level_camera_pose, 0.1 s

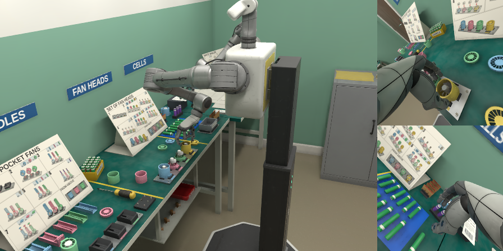R -40 695 2080, -1 100 0, -99 -1 13, 56, tips 13 15 134, 25 87 136, 7 87 136, -11 43 71. L -43 784 1598, 0 100 0, 83 0 57, 62, tips 12 -12 134, 25 -90 136, 7 -90 135, -11 -43 71. Base. Camera 863, -1 40 92, 100 4 0
R490674770499600500401499513056t500500500i500500500m500500500r500500500 L489696649500600500583500557062t500500500i500500500m500500500r500500500 B500500500

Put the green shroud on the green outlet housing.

Rm500499500r500500499 L484691645500600500567500574062i500499500
